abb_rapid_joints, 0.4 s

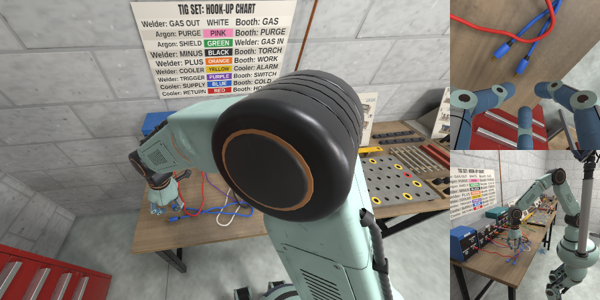R joints -45 24 103 -3 46 -137, 334 359 133, -1 7 -100, -100 -7 1, 27, tips 0 -21 147, 19 11 147, -19 11 147. Torso joints 283. Base. Head -8 46. Camera 51 199 685, 69 -10 -72, -14 -99 0
MoveAbsJ [-44.8,23.8,103.1,-2.9,45.6,-137.4], vmax, fine, tool0;
g_MoveTo 26.9;
Set_thumb [0.0,-21.3,146.6];
Set_index [18.5,10.6,146.8];
Set_middle [-18.7,10.9,146.6];
Set_torso [282.8];
Set_base [0.0,0.0,0.0];
Set_head [-7.9,46.0];

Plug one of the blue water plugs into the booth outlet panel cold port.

MoveAbsJ [-45.3,30.4,104.6,-3.4,37.6,-136.7], vmax, fine, tool0;
g_MoveTo 26.7;
Set_thumb [0.0,-21.3,146.5];
Set_index [18.7,10.4,146.8];
Set_middle [-18.7,10.8,146.7];
